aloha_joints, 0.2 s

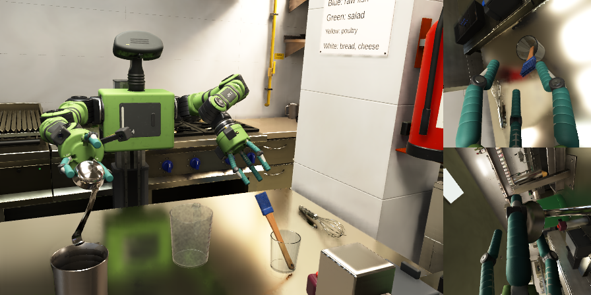R joints 90 20 -80 32 -157 7 -45, 869 -243 333, 100 9 2, 4 -23 -97, 64. L joints 115 18 -120 70 71 -66 -120, 716 186 225, 67 32 -67, 15 -94 -29, 62. Torso joints 698. Camera 1552 -298 538, -88 40 -24, 40 92 4
[2.003, 0.318, -2.098, 1.229, 1.239, -1.159, -2.087, 0.60, 1.565, 0.349, -1.397, 0.553, -2.737, 0.125, -0.793, 0.63, 0.698]

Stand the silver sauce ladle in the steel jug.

[2.003, 0.318, -2.098, 1.231, 1.238, -1.159, -2.086, 0.60, 1.551, 0.353, -1.370, 0.565, -2.764, 0.131, -0.793, 0.47, 0.698]
